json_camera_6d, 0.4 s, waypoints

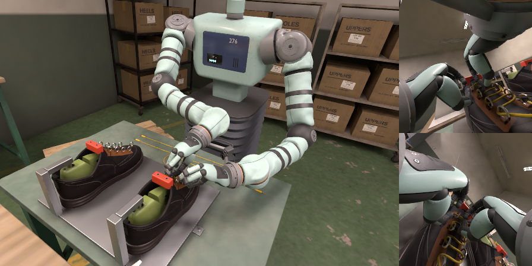R -70 109 545, -48 88 3, -44 -21 -87, 0, tips 15 32 90, 16 44 91, 6 37 53. L -46 120 531, -91 40 9, 28 45 85, 5, tips 14 -27 90, 15 -52 92, 6 -36 62. Base. Camera 491, 6 -86 -50
{"right": {"position": [-0.070, 0.109, 0.545], "rotation": [0.762, 0.426, -0.487, -0.439, -0.212, -0.873], "gripper": 0.000, "thumb": [0.015, 0.032, 0.090], "index": [0.016, 0.044, 0.091], "middle": [0.006, 0.037, 0.053]}, "left": {"position": [-0.046, 0.120, 0.531], "rotation": [-0.303, -0.798, 0.521, 0.279, 0.448, 0.849], "gripper": 0.005, "thumb": [0.014, -0.027, 0.090], "index": [0.015, -0.052, 0.092], "middle": [0.006, -0.036, 0.062]}, "base": [0.000, 0.000, 0.000]}

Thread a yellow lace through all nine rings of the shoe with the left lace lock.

{"right": {"position": [-0.066, 0.113, 0.542], "rotation": [0.763, 0.425, -0.487, -0.440, -0.211, -0.873], "gripper": 0.000, "thumb": [0.016, 0.043, 0.083], "index": [0.018, 0.033, 0.084], "middle": [0.006, 0.037, 0.053]}, "left": {"position": [-0.053, 0.122, 0.531], "rotation": [-0.302, -0.798, 0.521, 0.278, 0.449, 0.849], "gripper": 0.003, "thumb": [0.014, -0.029, 0.090], "index": [0.015, -0.049, 0.092], "middle": [0.006, -0.036, 0.062]}, "base": [0.000, 0.000, 0.000]}
